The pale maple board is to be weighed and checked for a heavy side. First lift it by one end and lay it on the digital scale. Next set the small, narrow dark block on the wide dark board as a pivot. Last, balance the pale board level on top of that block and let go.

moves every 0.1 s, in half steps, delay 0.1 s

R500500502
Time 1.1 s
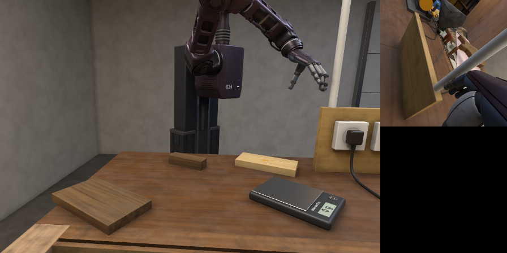C511 R593504435500600500567500425081t513490603i518589604m503590605r489590602l476588586e518440424

R490500497
R470502490
R446502478500494500500
R424504463500486500500
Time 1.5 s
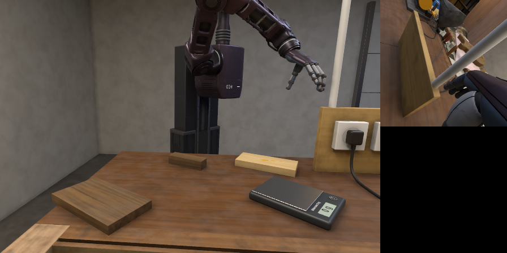C511 R589504433500600500567500426081t513490603i518589604m503590605r489590602l476588586e515440423

R414506450500480500500
R410508440500474500500e364556496
R417508433500470500500e367568505
R425508430498470500500e384584509
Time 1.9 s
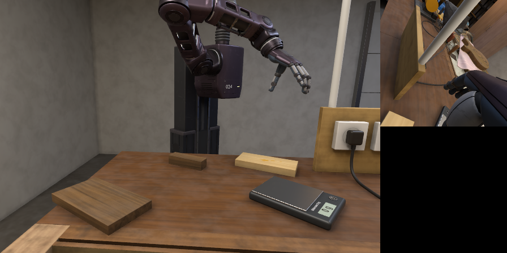C511 R572506422501600501577500437081t513490603i518589604m503590605r489590602l476588586e492449420

R430508425498470502500
R434510421498472502500
R445508431498478502500
R460506449498486500500
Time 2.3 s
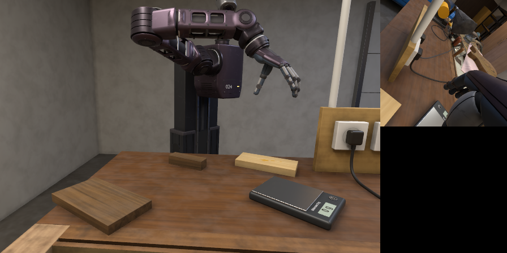C511 R558508406500600500588500453081t513490603i518589604m503590605r489590602l476588586e471465423

R480502471498492500500
hold
R500500500
hold
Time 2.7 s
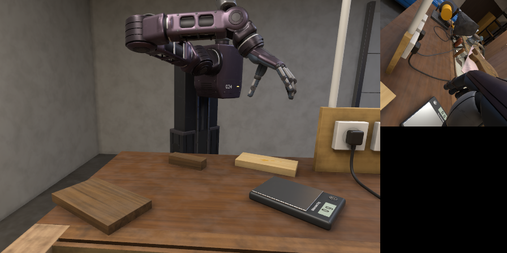C511 R553508401500600500591500458081t513490603i518589604m503590605r489590602l476588586e467469424

hold
hold
hold
R503498504
hold
R503498504
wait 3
Rt500497499i500504498m500502499
Rt500490495i500512494m500508496r500505498l500502499
Rt499484490i500516490m500513492r500509495l499508495
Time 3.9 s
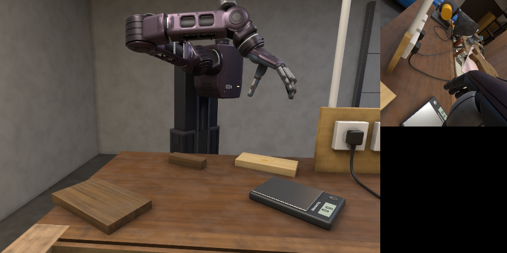C511 R554508401500600500590500457081t513489603i518589604m503590605r489590602l476588586e467469424

Rt498483488i500517488m500514490r500517489l499511491
Rt500488490i500514489m500514490r500516488l498515486
Rm500510492
Rr500506495
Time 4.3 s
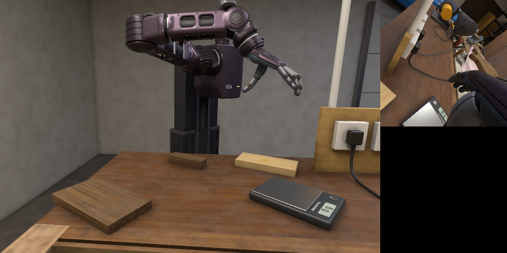C511 R554508401500600500591500457081t512470591i518607593m503607594r489607591l475600576e467469424

Rm500502498l499503496
hold
R505500505502500500500
R508502511508500497500
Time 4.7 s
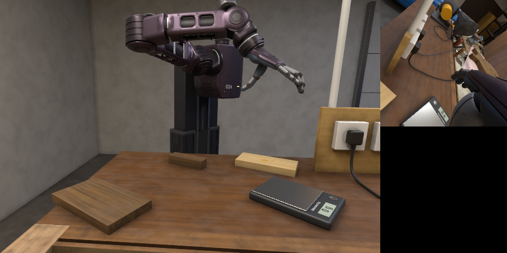C511 R554508401500600500590500457081t512469589i518610590m503611591r489611588l474604572e467469424

R513504520515502494500
R517506530523502491500
R524506539530504487500
R529504546538506484500
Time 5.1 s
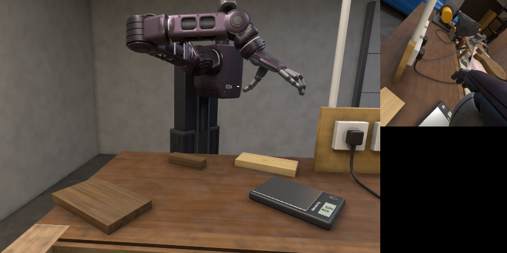C511 R557509407506599515590501456081t512469589i518610590m503611591r489611588l474604572e468469424

R534500554548508481500e502502498
R537496557555512478500e504504497
R539490557561516475500e504506497
R540484553567520476500e502506498
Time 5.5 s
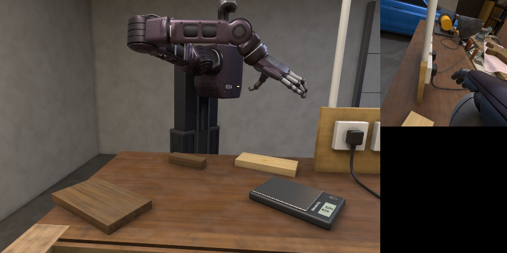C511 R565508419522585548587505450081t512469589i518610590m503611591r489611588l474604571e469470423

R545474546575528475500e507510495
R547468533582534478500e503508495
R547466517590540479500e503508495
R544468498592546480500e505512495
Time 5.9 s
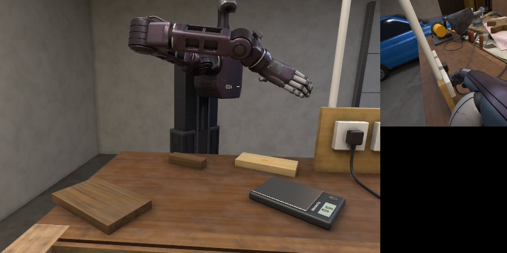C511 R573502426544551574578520441081t512469589i518610590m503611591r489611588l474604571e470471422

R541476476597554486500l500501498e503514495
R536488456600560491500e503514495
R529508439601566497500e503514495
R519532424604572503500e505514495
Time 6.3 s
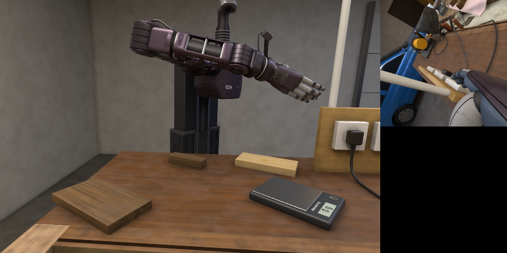C511 R582497420575495566557556440081t512469589i518610590m503611591r489611588l475604572e472473421

R506558418603574511500
R492584416604578517500
R477604425602578521500
R463618441601580528500e507518495
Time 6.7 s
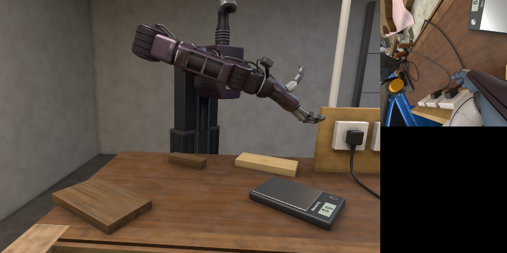C511 R582512399597476497523595480081t512469589i518610590m503611591r489611588l475604572e474476419

R452622461599578530500
R445622484598576534500
R446608502594576533500e521502489
R447592522592574533500e521504491
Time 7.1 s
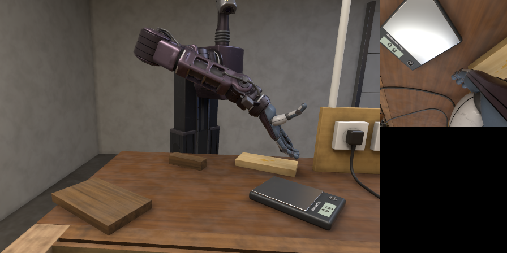C511 R572535392585511449507594532081t512469589i518610590m503611591r489611588l475604571e476478418

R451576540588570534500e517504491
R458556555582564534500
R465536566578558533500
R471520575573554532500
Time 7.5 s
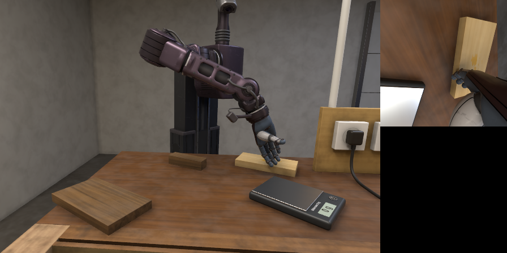C511 R561551399547563438515563576081t512469589i518610590m503611591r489611588l475604571e480479416

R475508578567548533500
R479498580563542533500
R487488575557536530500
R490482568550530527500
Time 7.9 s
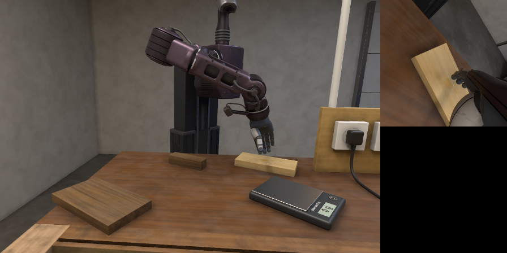C511 R555553415513593465533529590081t512469589i518610590m503611591r489611588l474604571e484478415

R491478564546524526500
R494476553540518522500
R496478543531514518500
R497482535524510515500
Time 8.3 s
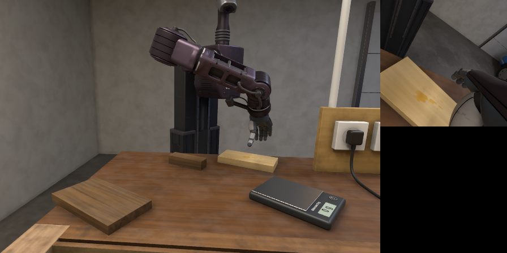C511 R552549429492600497545507589081t512469589i518610590m503611591r489611588l474605571e488479414

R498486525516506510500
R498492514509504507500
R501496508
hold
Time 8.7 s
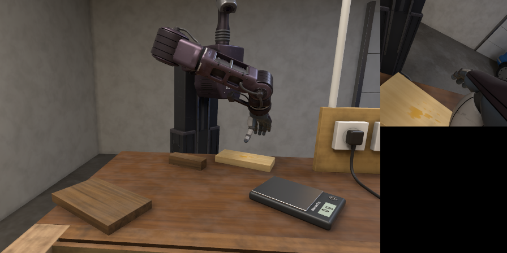C511 R552547433487599505547502588081t512469589i518610590m503611591r489611588l474605570e488479414

hold
hold
R511518494502500502500t500503503i500495504m500495505r500495504l501497503
R523540489503500504500i500496502m500499501
R534566481503500504500t500512508i500491505m500496502r500496503
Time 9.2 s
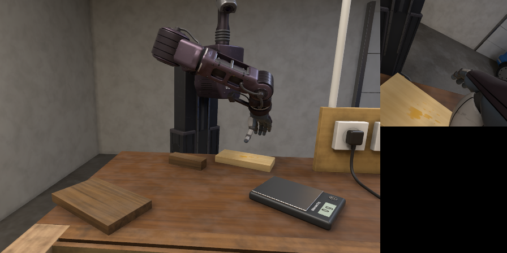C511 R552548432486599506548502588081t512469590i518609591m503610592r489610589l475604571e490479413

R534578481t500503502i500498501m500499500
R523568489500500502500t500509505i500493504m500495503
R510546497t500495497i500502500m500499502
R502524502t500501501i500499501m500499501
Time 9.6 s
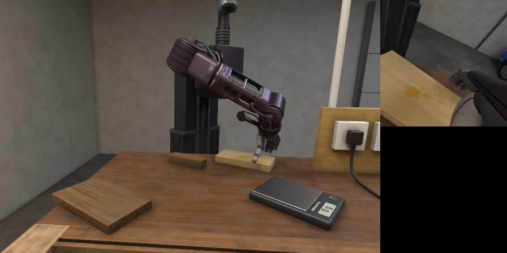C511 R558563429484598508547501588081t512478596i518602595m503605595r489606592l476600576e501488411

Rt500495497i500504498
Rt500498499
hold
hold
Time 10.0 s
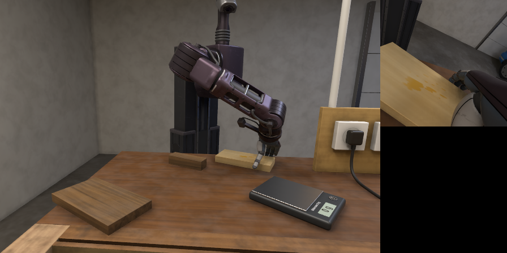C511 R558565429484598507548501588081t512474594i518605594m503605595r489606592l476600576e501488411

Rt500504503i500495504m500496504r500495504l501495505
hold
Rt500504503i500494504m500495504r500495504l500495504
Rt500503502i500493504m500494504r500494504l500495504
Ri500498501m500494503r500494503
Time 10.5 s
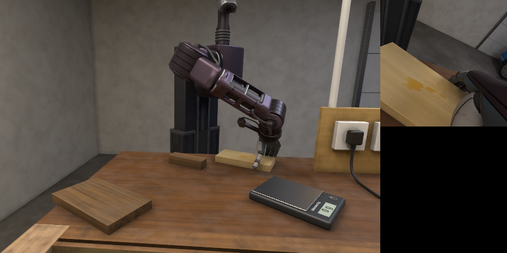C511 R558565429484598507548501588081t512478597i518600598m503601599r490601596l477595581e501488411

Rt500502501m500494503r500494503l500495504
R498500502t500503501m500494503r500495503
Rt500504502m500495503l500497502
Rt500504502m500501500r500496503
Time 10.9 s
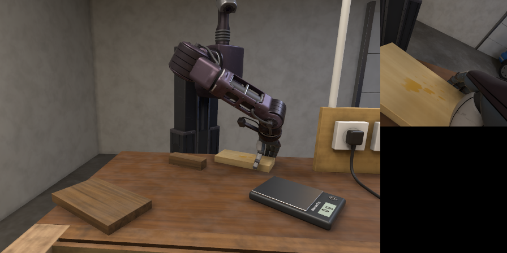C511 R558564429484598507548501588081t512480598i517599599m503595602r490595599l476592583e501488411

Rt500504502m500501499r500495502
Rt500504502r500494501
Rt500503502r500499500
Rt500503502
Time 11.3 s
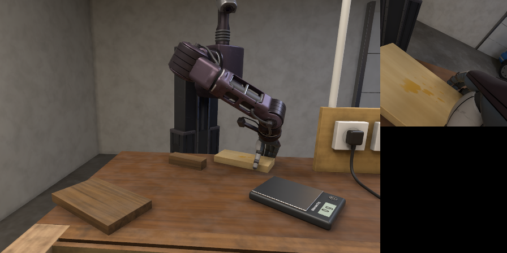C511 R558564429484598507547501588081t512485601i518599598m503595602r490590602l477589585e501488411

Rt501504502
Rt501504502
Rt500508502i500496501m500498500
Rt500526504i500488505m500493502r500498501
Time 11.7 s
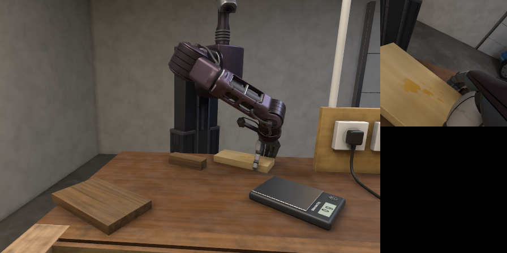C511 R558565429484598507548501588081t513488602i518599598m503595602r490591602l477589585e501488411

Rt501544500i500480506m500488502r500496501
Rt502547497i500480505m500488502r500495501
Ri500480504m500488501r500493502l500498501
Rt501542497m500487501r501491502
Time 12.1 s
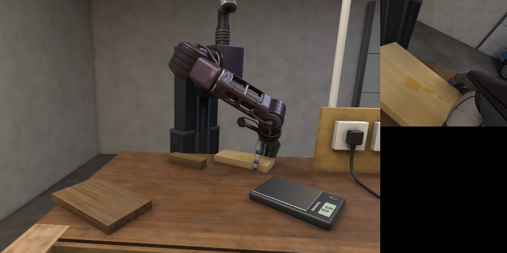C511 R558565429484598507547501588081t514496604i517594601m503593603r489592601l477590584e501488411

Rt500542497r501492502
Rr501492502l499499501
R500498502t498543496
R500490502
R500478502
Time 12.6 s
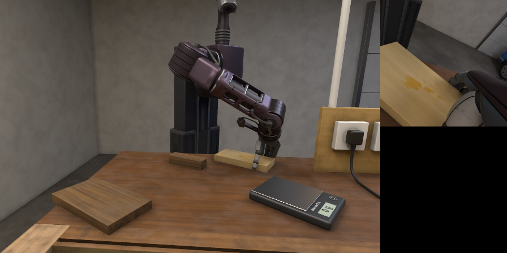C511 R558564429484598507547501588081t515496605i517594601m503592603r489591601l477590585e500488411

R500458502t497543497m501487502l500497501
R500446502e490468499
R502446502l500496502
R503458504
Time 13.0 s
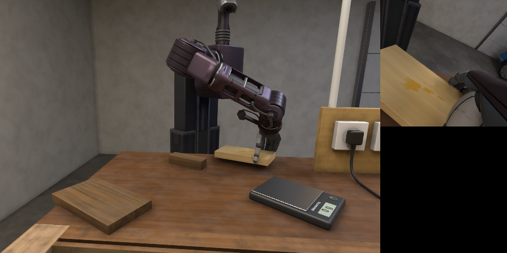C511 R558556429484599507547502588081t514495604i517593601m503593603r489592601l477590584e498483411

R501476504
R500490502
hold
hold
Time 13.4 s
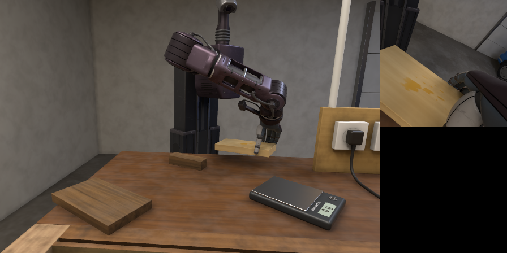C511 R558552429484599507547502588081t513495604i517593601m503593603r489592601l477590584e497482412

Rt497543496i500481504m502487501l500497502
hold
hold
hold
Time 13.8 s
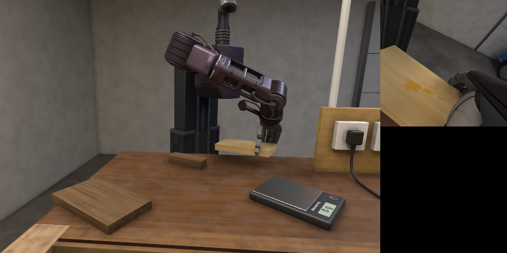C511 R558552429484599507548501588081t512495604i517593601m503593603r489592601l477590584e498482412

Rt499543497l500495503
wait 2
R498498484500506500500
R495498466500512502500
R493498454502524502500
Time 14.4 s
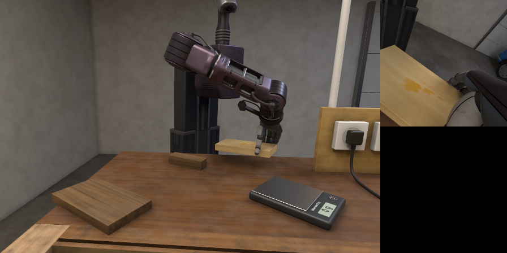C511 R558553426485599507550501587081t512495604i517593601m503593603r489592601l477590584e497482412

R493498454502534502500
R496496456502540500500
R494498460500540500500t500543497i500482504l499494503
R494498460500540502500
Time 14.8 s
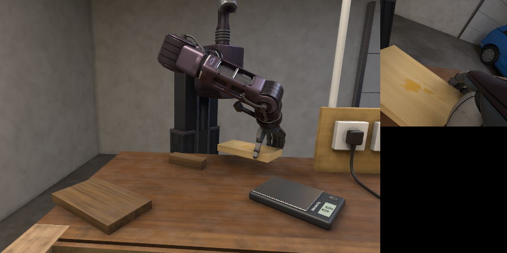C511 R557552417487598512568500573081t512495604i517593601m503593603r489592601l477590584e493483412

R494498460502540502500e477494505
R496496458502540502500
R496498458500540500500
R494498460500540500500
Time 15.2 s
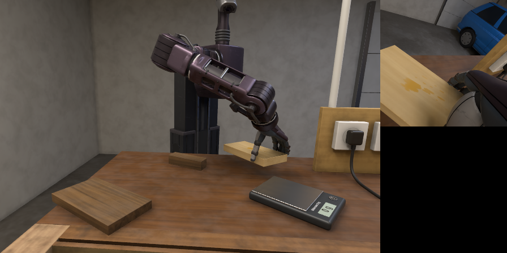C511 R556553407490598517588500548081t512495604i517593601m503593603r489592601l477590584e487483414

R492498461502540502500
R494496460502538502500
R496496460502538502500
R496498460500540500500
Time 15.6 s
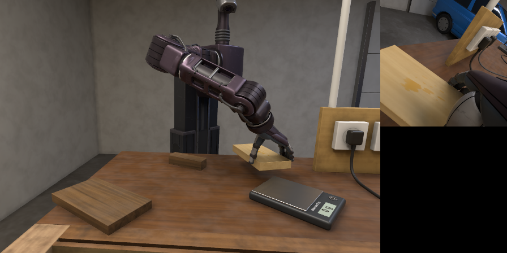C511 R555553400494598520597501526081t512495604i517593601m503593603r489592601l477590584e484483415

R494498460500540500500
R492498461502540500500e486492504
R494496458502540500500
R494496460502540502500
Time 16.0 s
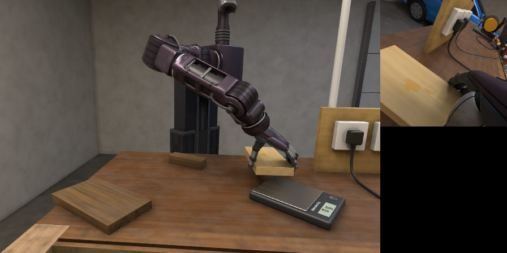C511 R553553391500598521600500498081t512495604i517593601m503593603r489592601l477590584e482483416

R494496460500540502500
R494498460500540500500
R494496460500540500500
R494498460502540500500t500543497i500483504m501488501r501490503
